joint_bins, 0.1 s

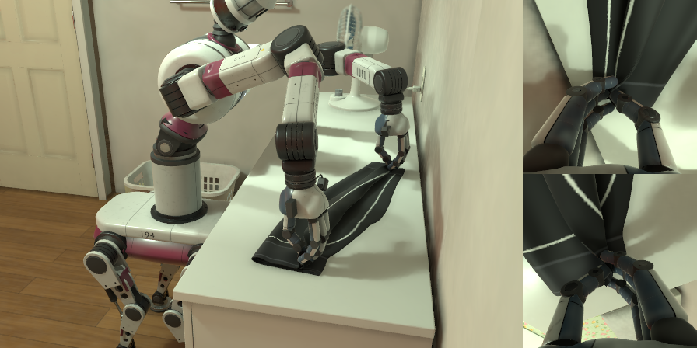R joints 143 6 -67 90 70 -64 -72, 562 -608 835, 13 -4 -99, 95 -28 13, 0, tips 0 -8 146, 23 -4 144, 0 10 149, -23 -2 145. L joints 123 -3 85 56 -88 -83 43, 728 -70 833, 13 -4 -99, -95 27 -13, 0, tips 0 9 146, 23 1 146, 0 -9 149, -23 2 144. Torso joints 67. Camera 682 -1517 1400, -21 89 -40, 97 23 0

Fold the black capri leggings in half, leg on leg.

128 128 128 127 128 128 129 0 128 122 130 128 132 129 128 132 130 128 132 129 128 126 128 125 128 128 126 0 128 134 130 128 123 129 128 123 129 128 125 129 128
